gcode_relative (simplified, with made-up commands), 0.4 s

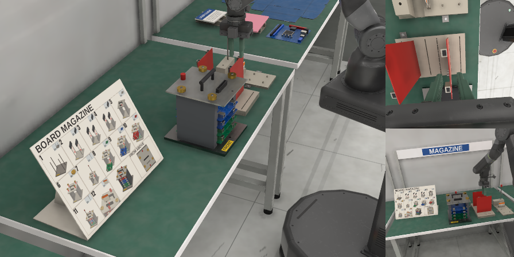R 467 228 1007, -6 -2 -100, -96 -28 6, 26. Base. Camera -606 1737 1906, 54 -63 -55, -76 -65 0

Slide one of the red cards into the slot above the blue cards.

G91 G1 X-2.2 Y-0.3 Z-38.8
